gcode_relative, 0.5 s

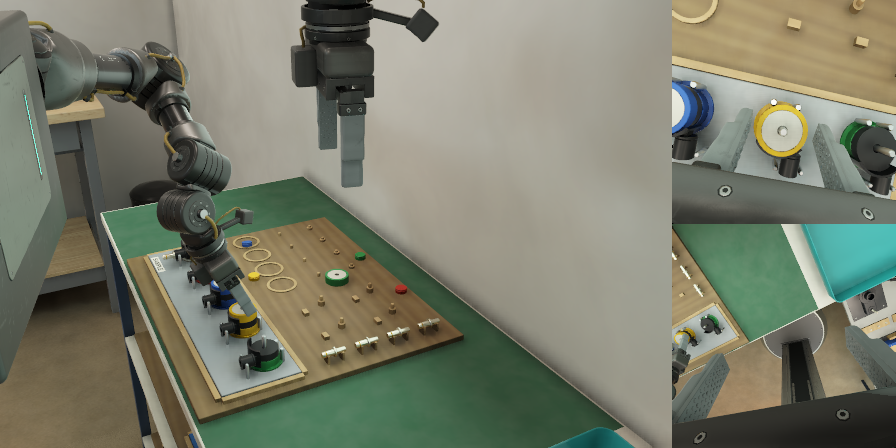R 456 -30 1308, 0 0 -100, 0 -100 0, 110. L 359 376 905, 39 9 -92, 25 -97 1, 58. Base. Camera 317 -689 1539, 18 89 -42, 98 -21 -1

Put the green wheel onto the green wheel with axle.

T2 G91 G1 X75.3 Y56.7 Z1.7 A-2.2 B8.3 C0.1 S62.0
